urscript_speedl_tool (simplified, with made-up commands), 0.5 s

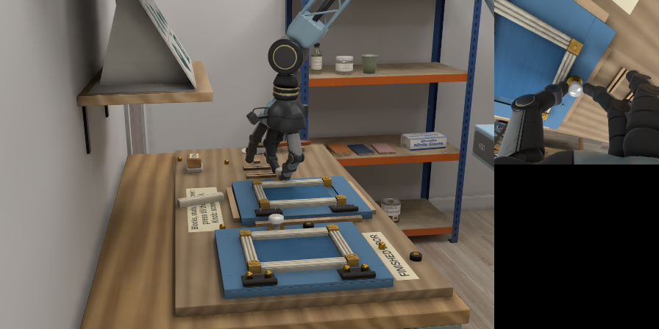R 75 432 1366, -6 100 7, -51 -9 86, 23, tips 0 -26 175, 30 96 176, 0 20 178, -30 103 174. Base. Camera 507, 0 30 95, 100 1 0

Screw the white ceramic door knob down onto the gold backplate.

speedl(in_tool([0.000, 0.000, 0.000, -0.01, -0.18, 1.81]), a=5)
rq_move(241)
set_thumb([0.000, 0.000, 0.000])
set_index([0.000, 0.000, 0.000])
set_middle([0.000, 0.000, 0.000])
set_ring([0.000, 0.000, 0.000])
set_base([0.000, 0.000, -0.002])
